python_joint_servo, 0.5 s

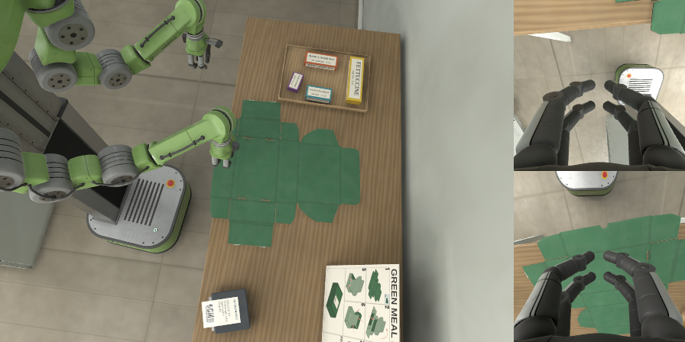R joints -33 13 47 48 127 139 70, 502 81 941, 0 0 -100, 0 100 0, 12, tips 18 -14 147, 18 14 147, -18 14 147, -18 -14 147. L joints 43 -37 79 73 63 -152 110, 321 426 952, 0 0 -100, 0 -100 0, 12, tips 18 14 147, 18 -14 147, -18 -14 146, -18 14 146. Torso joints 761. Base. Camera 698 -347 2089, -6 33 -94, 97 23 1
right.servo_j([-0.582, 0.234, 0.812, 0.846, 2.211, 2.429, 1.222])
right.gripper.move(0.012)
right.move_thumb(0.018, -0.014, 0.147)
right.move_index(0.018, 0.014, 0.147)
right.move_middle(-0.018, 0.014, 0.147)
right.move_ring(-0.018, -0.014, 0.147)
left.servo_j([0.758, -0.653, 1.379, 1.268, 1.102, -2.647, 1.916])
left.gripper.move(0.012)
left.move_thumb(0.018, 0.014, 0.147)
left.move_index(0.018, -0.014, 0.147)
left.move_middle(-0.018, -0.014, 0.146)
left.move_ring(-0.018, 0.014, 0.146)
torso.move(0.761)
base.move(0.000, 0.000, 0.000)

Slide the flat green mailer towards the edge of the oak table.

right.servo_j([-0.581, 0.230, 0.816, 0.849, 2.210, 2.430, 1.220])
left.servo_j([0.757, -0.657, 1.382, 1.270, 1.103, -2.648, 1.917])
left.move_index(0.018, -0.014, 0.146)
base.move(0.011, 0.076, -0.054)
